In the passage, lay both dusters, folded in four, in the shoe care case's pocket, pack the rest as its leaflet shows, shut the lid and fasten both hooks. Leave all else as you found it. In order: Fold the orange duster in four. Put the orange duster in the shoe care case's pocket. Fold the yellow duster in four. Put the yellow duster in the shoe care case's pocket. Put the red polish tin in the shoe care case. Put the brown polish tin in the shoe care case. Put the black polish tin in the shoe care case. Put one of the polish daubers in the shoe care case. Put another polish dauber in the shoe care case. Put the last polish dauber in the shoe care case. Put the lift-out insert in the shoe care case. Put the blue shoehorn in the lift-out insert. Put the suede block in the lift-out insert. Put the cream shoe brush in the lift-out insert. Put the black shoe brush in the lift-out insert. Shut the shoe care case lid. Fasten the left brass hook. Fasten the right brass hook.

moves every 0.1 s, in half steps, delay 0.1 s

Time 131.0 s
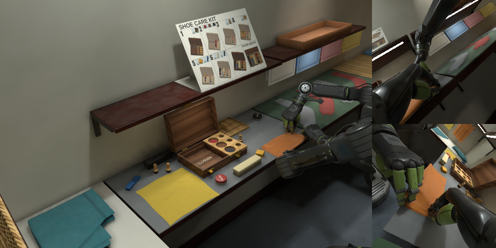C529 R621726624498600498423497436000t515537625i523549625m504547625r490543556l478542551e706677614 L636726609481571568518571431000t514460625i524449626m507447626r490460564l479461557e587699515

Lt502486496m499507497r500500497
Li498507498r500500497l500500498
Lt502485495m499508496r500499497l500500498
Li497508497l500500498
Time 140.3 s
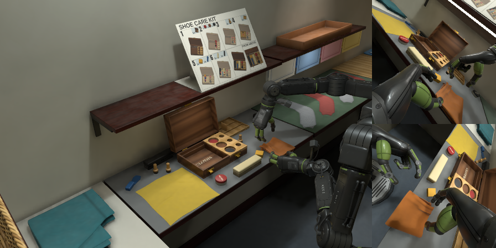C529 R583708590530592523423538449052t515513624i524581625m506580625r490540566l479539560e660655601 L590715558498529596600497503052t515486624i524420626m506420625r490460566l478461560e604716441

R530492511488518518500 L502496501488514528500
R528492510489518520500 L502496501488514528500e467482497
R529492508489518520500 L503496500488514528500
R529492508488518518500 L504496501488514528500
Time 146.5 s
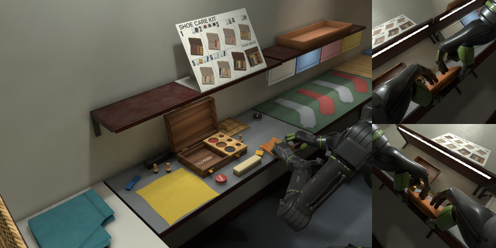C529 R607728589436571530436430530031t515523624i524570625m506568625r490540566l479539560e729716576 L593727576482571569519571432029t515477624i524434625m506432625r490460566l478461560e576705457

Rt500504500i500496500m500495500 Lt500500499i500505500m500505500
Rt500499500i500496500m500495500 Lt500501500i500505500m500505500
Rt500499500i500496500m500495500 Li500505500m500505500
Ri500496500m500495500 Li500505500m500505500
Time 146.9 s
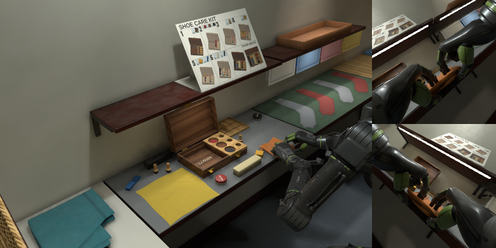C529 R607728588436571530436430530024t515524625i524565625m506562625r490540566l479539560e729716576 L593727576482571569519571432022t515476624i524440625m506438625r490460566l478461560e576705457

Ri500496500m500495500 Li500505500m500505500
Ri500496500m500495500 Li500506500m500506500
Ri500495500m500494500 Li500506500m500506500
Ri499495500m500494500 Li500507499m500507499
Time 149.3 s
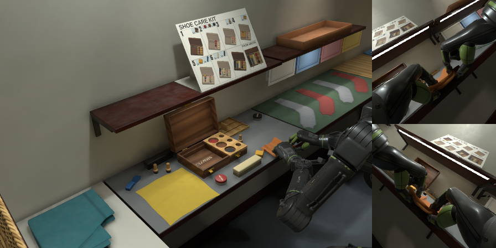C529 R609727587435570529436429530001t517533624i524549625m507548626r490541561l478540555e731715576 L594726574482570569518571432001t516467624i524451625m507451626r490459562l479460556e576704456

R507500501t500512496m499492495r500501498l501501498 Lt500490497m499508496r500500498
R509500502t500513496i497491497 L498500493t500489496l500500498
R509498502t500515495i496491496m499492495 L499500492t500487496i496509497m499509496r500499498
R509498502t499516495i496490496m498491495r500500499l500500499 L499500492t499486495e494492495
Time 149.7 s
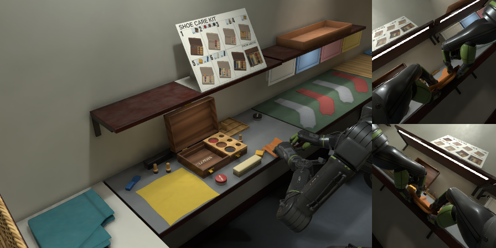C529 R610726587435570529436429530000t518533624i525549625m507547626r490542559l479541553e732715576 L594725574483571569518571432000t517466624i525451625m508452626r490459560l478460554e575704455

Rt499517494r500501498 Lt499485495i496510496m497509495l500499499
R505498504t500517494i496488495m500491494l500501499 L495500493t500484495r500500499l500499499
Rl500501499 Lt500483494i496511495m499510494r500499498l500499499
Rr500500499 Lt500482494i495511495l500500499
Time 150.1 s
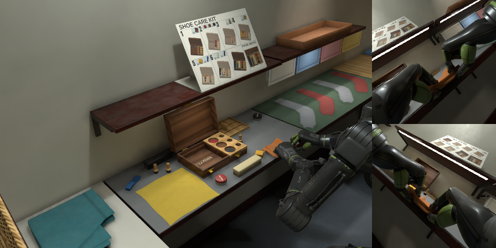C529 R610726586435571529436429530000t518534624i525549625m504545625r490543557l478542552e732715575 L595725573483571569518571432000t518465624i525451625m503454625r490458558l478459553e575703455

Rl500500499 Li495512495l500500499
Lr499500499
hold
R505498504r500501499 L497500498t499482493l501499499
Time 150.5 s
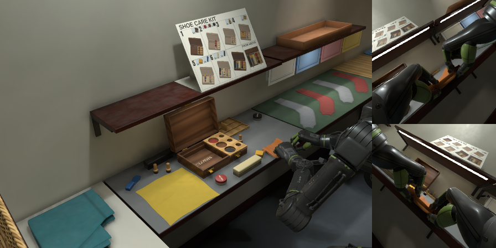C529 R610726586435571529436429530000t519534624i526549625m505545624r490543556l478542551e732715575 L595725573482571569518571432000t519465624i527451625m503455625r490457557l478459552e575703455

R503496505 L498498499i493511495
R502492504 L500494500
R500490503 L499490502
R498486503t499518494 L499486504
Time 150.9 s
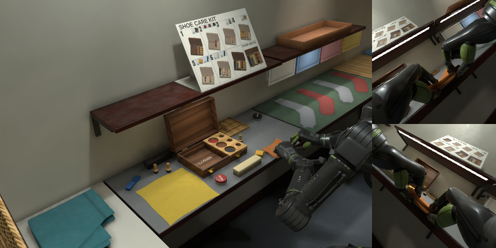C529 R610725586436571529436429530000t519534624i525549625m505545624r490543556l478542551e732715576 L595724573482571568519571432000t518464624i525450626m503456624r489457556l478458551e575703455

R498482503 L499482504
R495476506 L497476507
R493470509t498511496i496492497m501495498 L493470509t499489496i497510496m502504498r500499499
R491466511t497506498i497494498m501498499e483488530 L491466511t498494498i498508497m503502499
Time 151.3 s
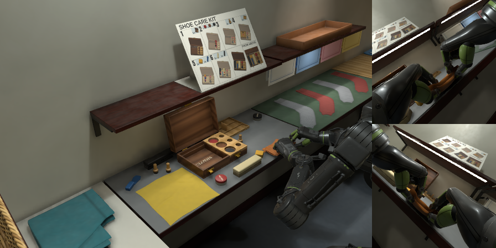C529 R609721588436571530436429530000t519535624i525549625m505544624r490543556l478542551e730714578 L594720575482571568518571432000t518464624i525450626m503456624r489457556l478458551e573702457

R491464511t497507498e482486532 L491464511
R491462511 L490462512
R491462511 L490460512
R490464512 L490462512
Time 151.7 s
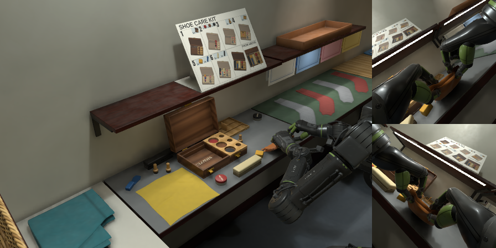C529 R606713590436571530436429530000t518533624i524548625m506545624r490543556l478542551e727711584 L592712577482571568518570431000t518466624i525451625m507455625r490456556l478458551e570700460

R490462512 L490462512e481478518
R490462512500500497500 L490462512m499503498
R490462512 L487462513498500499500
R490462512 L489462514
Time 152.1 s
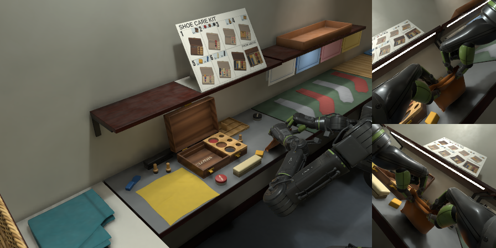C529 R604706593437572530435430530000t518533624i524548625m506545624r490543556l478542551e723708590 L589705580482571568519570431000t518466624i525451625m506455625r490456556l478458551e566695464

R490462512498500499500 L490462512497500500500
R490462512 L490462512
R490462512500500497500 L490462512
R490462512 L490462512
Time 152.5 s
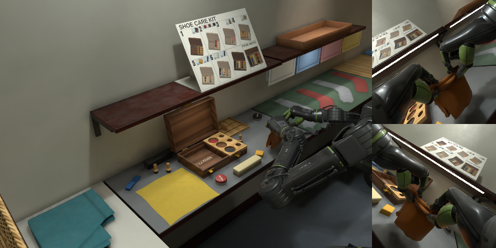C529 R601698596437572529434431531000t518533624i524548625m506545624r490543556l478542551e718705595 L587697584482572567519569430000t518466624i525451625m506455625r490456556l478458551e562691468

R490462512 L490462512498500499500
R492464514498500499500e479474527 L490462512
R492464514500500497500 L490462512497500500500e481468521
R490466512 L490464512
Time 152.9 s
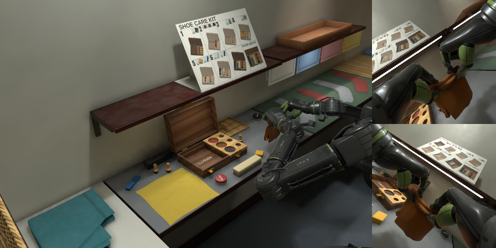C529 R599690599439574528433432531000t518533624i524548625m506545624r490543556l478542551e713700600 L584689587483573566519568429000t518466624i525451625m506455625r490456556l478458551e560687473

R491466511 L488466511497500500500t498491497m499504498
R494474508498500499500 L494474508t498492498m499503498
R496482505 L498482503
L499490502
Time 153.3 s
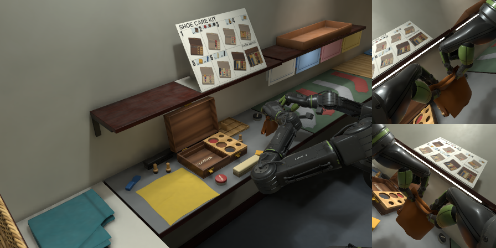C529 R596684602439574528433433532000t518533624i524548625m506545624r490543556l478542551e709695603 L582683589483574565519567428000t518466624i525452625m506455625r490456556l478458551e557681476

hold
L501498498
R503498500
hold
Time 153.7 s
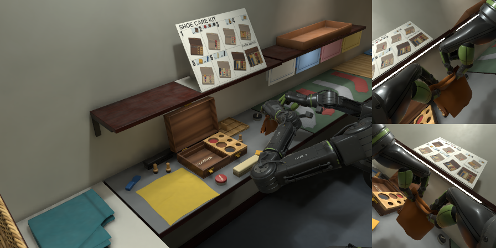C529 R596684602439574528433433532000t518533624i524548625m506545624r490543556l478542551e708695604 L582682589483574565519567428000t518466624i525452625m505454625r490456556l478458551e557681477

hold
hold
R504498498
hold
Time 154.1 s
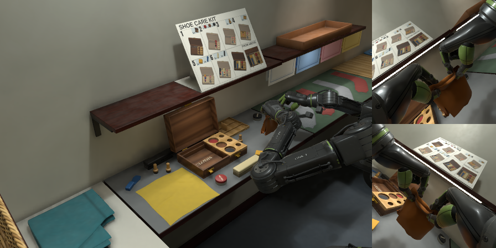C529 R596684602439574528433433532000t518533624i524548625m506545624r490543556l478542551e708695604 L582683589483574565519567428000t518466624i525451625m505454625r490456556l478458551e557681477

R503498500
hold
hold
hold
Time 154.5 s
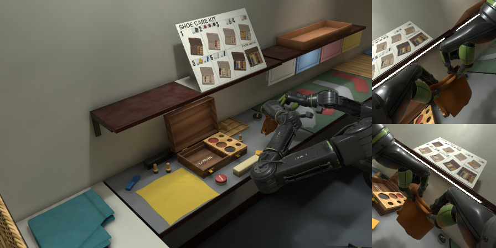C529 R596684602439574528433433532000t518533624i524548625m506545624r490543556l478542551e709695604 L582683589483574565519567428000t518466624i525451625m505454625r490456556l478458551e557681477

B500502500
B501508500
Lt498491497m500504498 B501518500
Lt499489497i496508497m500505498 B502529500
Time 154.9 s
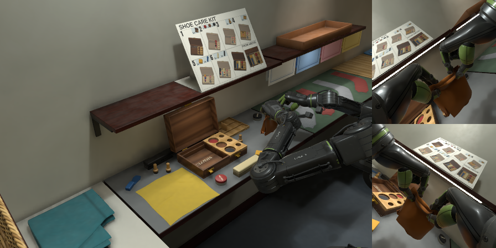C529 R595684601439574528433433532000t518533624i524548625m506545624r490543556l478542551e707695603 L581682589482574564519567428000t518466624i525451625m506455625r490456556l478458551e555681476

Lt499487496m500506497 B502538500
Lt499485495i496510496 B503546500
Lt499483494i496510496m499507496 B503552500
Lt499481493i495511495m498508495 B503557500
